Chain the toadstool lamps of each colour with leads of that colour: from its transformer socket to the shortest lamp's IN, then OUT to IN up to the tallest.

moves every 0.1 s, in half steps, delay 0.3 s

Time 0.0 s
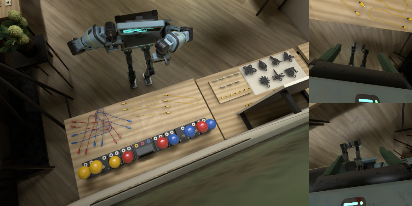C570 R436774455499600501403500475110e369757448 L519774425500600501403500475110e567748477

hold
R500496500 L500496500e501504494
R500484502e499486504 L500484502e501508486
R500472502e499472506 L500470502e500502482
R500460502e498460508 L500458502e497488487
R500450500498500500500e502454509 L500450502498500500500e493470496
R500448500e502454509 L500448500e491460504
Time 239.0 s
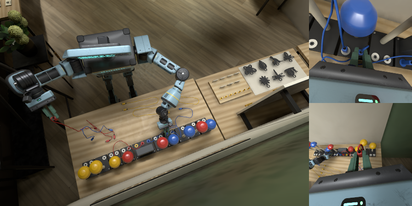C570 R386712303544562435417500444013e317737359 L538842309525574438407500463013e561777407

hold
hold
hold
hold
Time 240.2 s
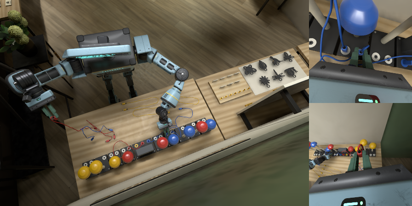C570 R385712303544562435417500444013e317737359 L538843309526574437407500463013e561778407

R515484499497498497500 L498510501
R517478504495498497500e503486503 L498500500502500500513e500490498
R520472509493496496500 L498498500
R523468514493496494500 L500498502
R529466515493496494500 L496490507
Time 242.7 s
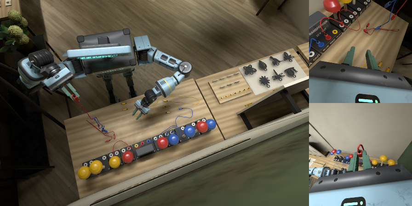C570 R420684319564541435429500430013e336721356 L472814337445567450433500574034e563762410

L495504503
hold
L500500500
hold
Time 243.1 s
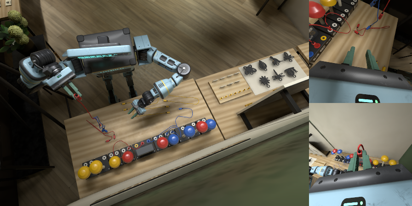C570 R422684320564541436429500429013e336720356 L465814338439567457442500582034e561760406

hold
hold
hold
hold
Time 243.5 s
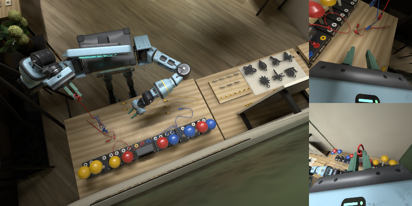C570 R422684320564541436429500429013e336720356 L465814338439567457442500582034e561761406

hold
hold
hold
hold
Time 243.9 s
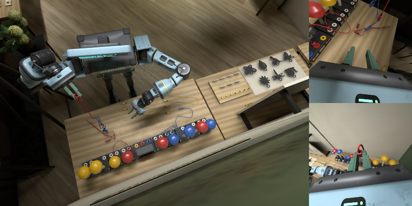C570 R422684320564541436429500429013e336720356 L465814338439567457442500582034e561761406

hold
hold
hold
hold
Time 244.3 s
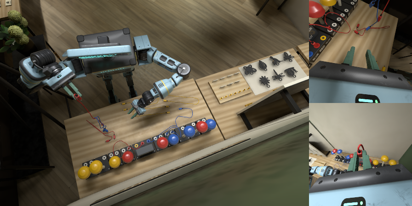C570 R422684320564541436429500429013e336720356 L465814338439567457442500582034e561761406

hold
hold
hold
hold
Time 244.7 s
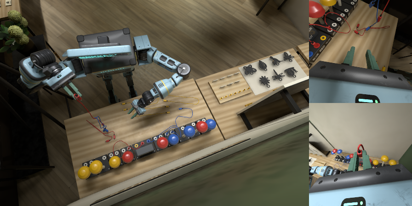C570 R422684320564541436429500429013e336720356 L465814338439567457442500582034e561761406

hold
hold
hold
hold
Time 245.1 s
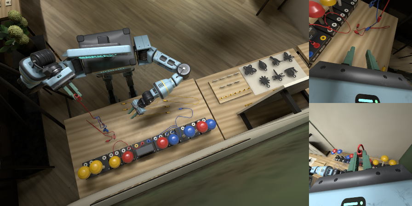C570 R422684320564541436429500429013e336720356 L465814338439567457442500582034e561761406

hold
hold
hold
L489506495497500495500
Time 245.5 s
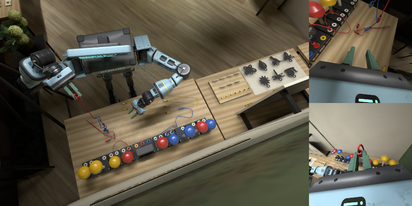C570 R422684320564541436429500429013e336720356 L465814338439567457442500582034e561761406

L472516489495502488500
R500500500 L449530482492504482500
L430542473488504474500
L417550470484506472500e419518410
